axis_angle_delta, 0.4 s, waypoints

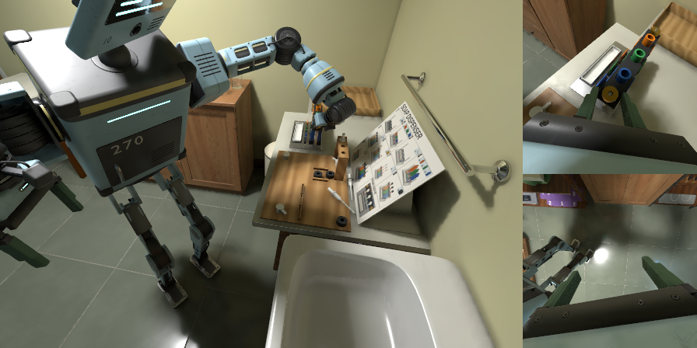R 363 -274 296, 10 12 -99, 75 -66 -1, 110. L 333 641 131, -62 39 -68, 53 85 0, 40. Base. Camera 823 -210 657, -54 54 -64, 72 70 -1

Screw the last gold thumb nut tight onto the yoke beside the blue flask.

right position: 0.0 0.0 0.0
left position: 0.1 -0.1 0.3; rotation: -0.07 -0.83 0.55 16.0
base: 0.0 0.0 0.0
